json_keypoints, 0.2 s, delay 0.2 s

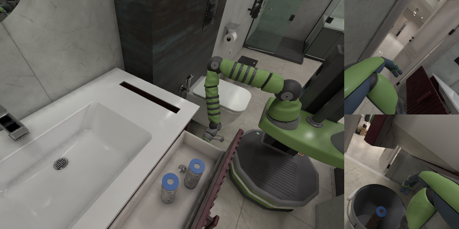R 425 -495 406, 40 -4 -92, 91 -9 40, 97, tips 15 -15 143, 23 97 144, 6 97 144. L 529 6 888, 39 -86 -31, -91 -41 -2, 118, tips 15 27 141, 23 -110 144, 6 -110 144. Camera 976 -419 1359, -60 -32 -73, -54 84 7
{"right": {"points": [377.0, -490.4, 515.7, 371.7, -489.6, 382.2, 478.5, -500.4, 429.4], "thumb": [15.0, -15.0, 142.6], "index": [23.5, 97.0, 143.8], "middle": [6.1, 97.5, 143.8]}, "left": {"points": [481.7, 109.8, 926.1, 465.7, -22.0, 887.1, 591.8, 34.2, 889.6], "thumb": [15.1, 27.5, 140.9], "index": [23.2, -110.2, 143.8], "middle": [6.1, -110.3, 143.7]}}

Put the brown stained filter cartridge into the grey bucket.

{"right": {"points": [374.6, -489.9, 516.5, 369.9, -489.3, 382.9, 476.8, -499.9, 430.9], "index": [23.5, 97.2, 143.7], "middle": [6.1, 97.6, 143.8]}, "left": {"points": [481.7, 109.8, 926.0, 465.7, -22.1, 887.1, 591.8, 34.2, 889.7]}}
